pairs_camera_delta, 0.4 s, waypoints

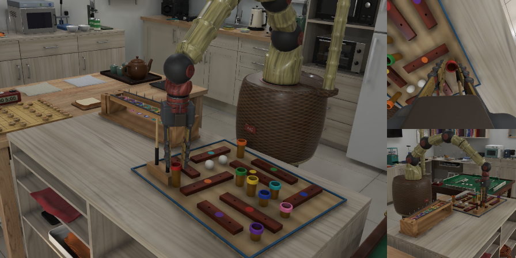R -51 92 1110, -4 92 40, -98 5 -21, 33. Base. Camera 607, 5 -92 -38

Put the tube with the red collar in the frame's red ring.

position x=+2 y=-41 z=-16 grip=-33 | base forward=+0 left=+0 turn_left=+0.0
